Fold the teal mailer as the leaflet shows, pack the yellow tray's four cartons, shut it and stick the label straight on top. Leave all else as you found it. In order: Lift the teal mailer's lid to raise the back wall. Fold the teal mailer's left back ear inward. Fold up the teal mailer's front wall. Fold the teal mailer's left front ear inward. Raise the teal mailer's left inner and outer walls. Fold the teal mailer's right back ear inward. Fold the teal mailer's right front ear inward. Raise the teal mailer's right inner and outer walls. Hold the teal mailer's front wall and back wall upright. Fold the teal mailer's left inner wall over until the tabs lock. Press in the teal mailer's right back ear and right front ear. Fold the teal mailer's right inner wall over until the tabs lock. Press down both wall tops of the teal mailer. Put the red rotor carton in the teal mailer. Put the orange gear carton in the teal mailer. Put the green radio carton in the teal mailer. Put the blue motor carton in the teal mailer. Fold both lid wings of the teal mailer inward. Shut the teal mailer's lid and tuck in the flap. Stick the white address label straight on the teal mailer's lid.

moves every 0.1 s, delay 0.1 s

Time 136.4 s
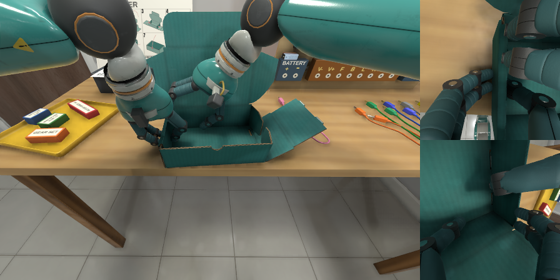C542 R485549328443581513418443494074t500454646i512544646m488545647e577503275 L472556318504595531600495503007t500521645i512497646m488498647e402502268 E500542

Lt500497499
Ri500476499
Li500501500
L499500500
Ri500476499 L499501500t500497500
hold
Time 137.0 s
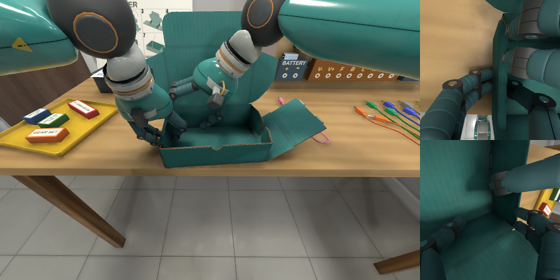C542 R485549328443581513418443494074t500454646i512545647m488545647e577503275 L472556318504595531600495503007t500522645i512497646m488498647e402502268 E500542

hold
hold
Ri500476499 Lt500498499m500501500
Lt500499500
Ri500476498 Lt500501500i500499500m500499500
